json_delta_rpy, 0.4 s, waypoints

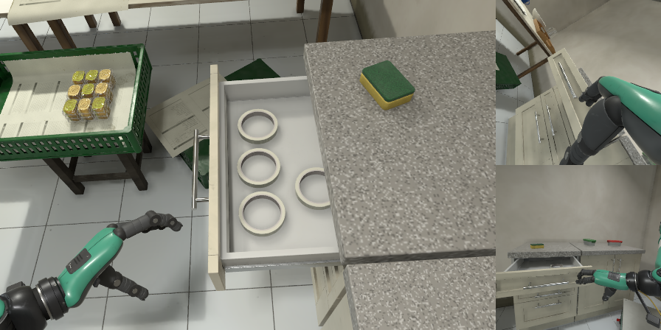R 419 365 25, 54 -37 -76, 84 23 49, 119, tips 21 -14 152, 30 130 154, 6 130 154. Camera 391 57 702, 37 39 -84, 67 -74 -5

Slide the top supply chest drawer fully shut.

{"arm": {"position": {"x": 31.0, "y": -37.3, "z": -40.6}, "rotation": {"roll": -5.3, "pitch": -3.8, "yaw": 1.9}, "thumb": {"thumb_x": -0.1, "thumb_y": 0.1, "thumb_z": 0.0}, "index": {"index_x": 0.0, "index_y": -0.1, "index_z": 0.0}, "middle": {"middle_x": 0.0, "middle_y": -0.1, "middle_z": 0.0}}}
